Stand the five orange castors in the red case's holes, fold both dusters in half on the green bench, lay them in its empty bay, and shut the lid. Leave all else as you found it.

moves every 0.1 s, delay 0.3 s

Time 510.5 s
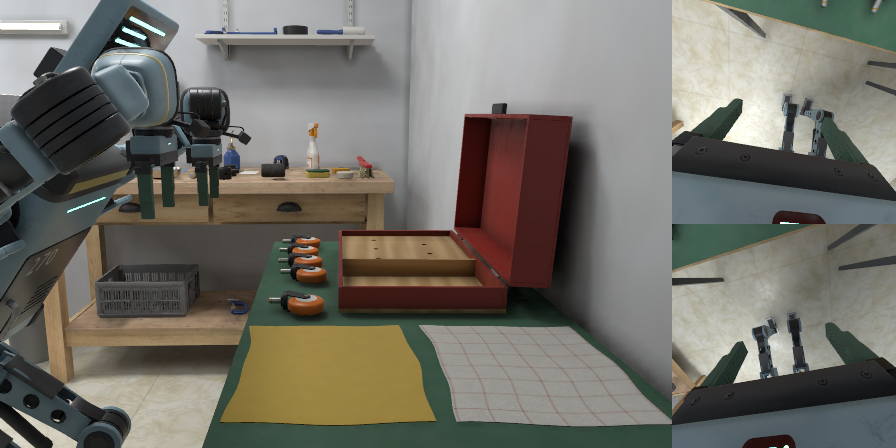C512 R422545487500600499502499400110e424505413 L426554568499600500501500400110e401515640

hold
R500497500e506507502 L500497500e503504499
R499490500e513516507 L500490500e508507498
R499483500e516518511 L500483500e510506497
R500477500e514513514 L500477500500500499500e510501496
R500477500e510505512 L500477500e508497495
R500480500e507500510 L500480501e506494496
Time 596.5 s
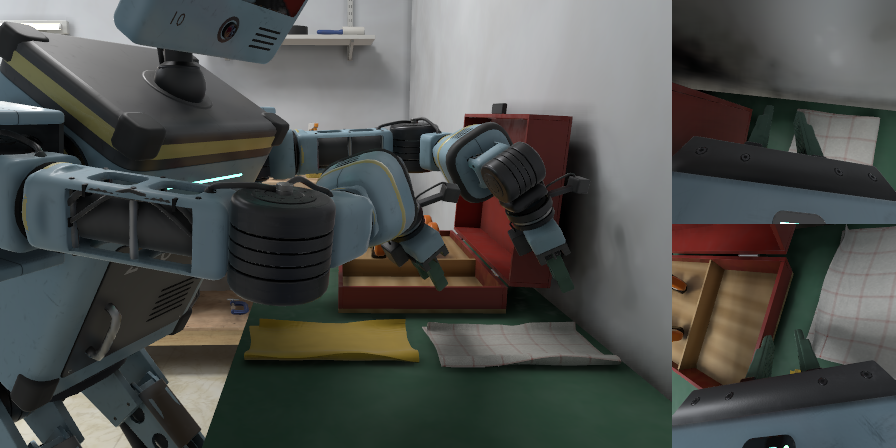C512 R540571471544578544547521414029e487532376 L592572470550584521495526404032e537520531

R499489469493510509500 L499489470494499506500
R499488458491514511500 L500488460492498508500
R499490451488517512500 L500489454491498509500
R499495450487517512500 L499494453491498509500e501496460
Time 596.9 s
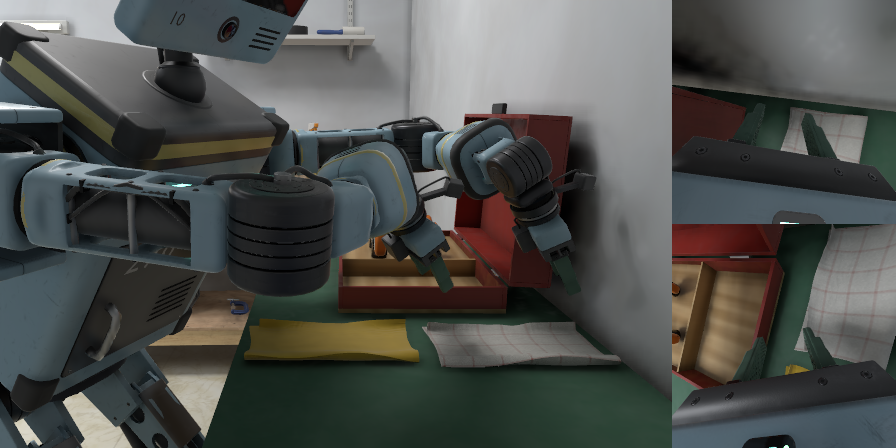C512 R540569466542582538541520411052e487529375 L592570465547587518496523403053e538519527

R498500454488516511500 L499500457491498508500
R498504463491514508500 L500503465492498507500
R499506473493510505500 L500506475495498505500
R500506485495505503500 L501505485497499503500
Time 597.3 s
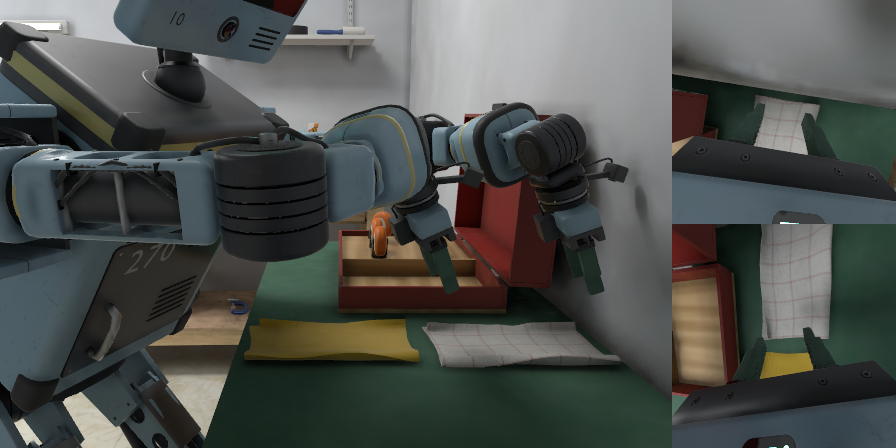C512 R539565446534593515516510402052e486520371 L592566447534594508497510401053e539518512

R500505494497503501500 L500504493
R500503498 L500502498
R500501500500500500500
hold
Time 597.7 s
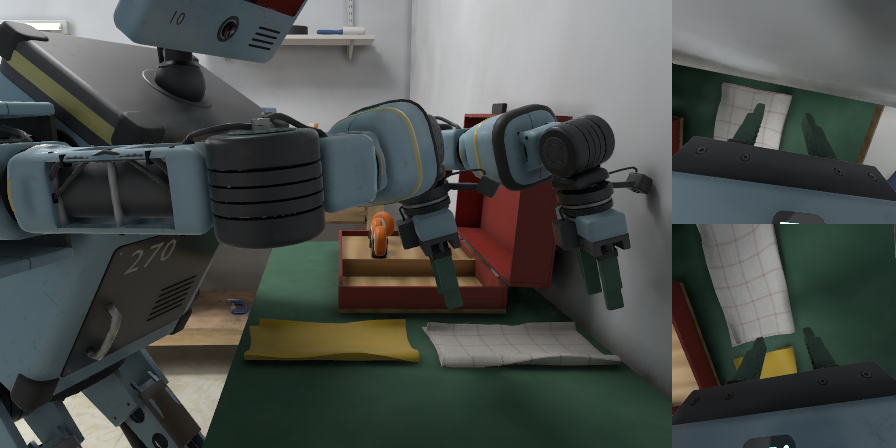C512 R539567433526596500500500400052e485518369 L592568435527596501499502400053e538520501

hold
R501507500 L501508501
R502517499501499500500 L501517501
R503529499 L501529501501499500500
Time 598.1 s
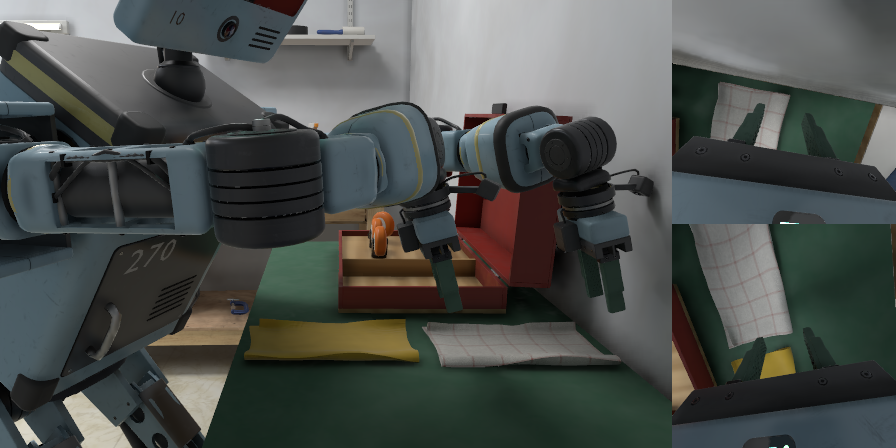C512 R539567433526596498499499400052e485518369 L592568434526596501499501400053e538520500

R504536499502499500500 L501536500502499500500
R504536499 L500537500
R503531499501499500500 L501531500e499512498
R501522500 L500522500
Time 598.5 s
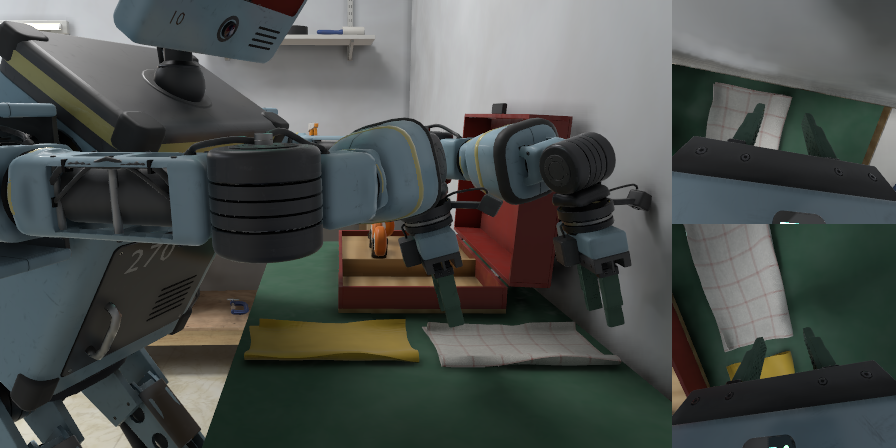C512 R540574433526597499500499400052e485522368 L593575435527596501500502400053e538524500

R500513500 L500513500
R500507500 L500507500
R500504500 L500504500
hold
